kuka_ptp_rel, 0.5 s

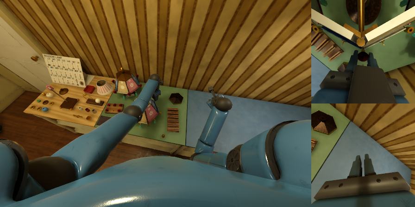R joints 28 0 128 0 -85 123, 489 -432 275, 60 -32 -74, 29 -77 57, 13. L joints -24 46 43 0 -89 149, 629 -32 143, -1 0 -100, 82 57 0, 31. Torso joints 732. Base. Camera 100 -4 884, 54 -3 -84, -6 -100 0

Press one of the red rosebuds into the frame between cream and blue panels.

L: PTP_REL {A1 -0.01, A2 0.17, A3 -1.71, A4 0.01, A5 1.53, A6 0.01}
L: GRIP(22.9)
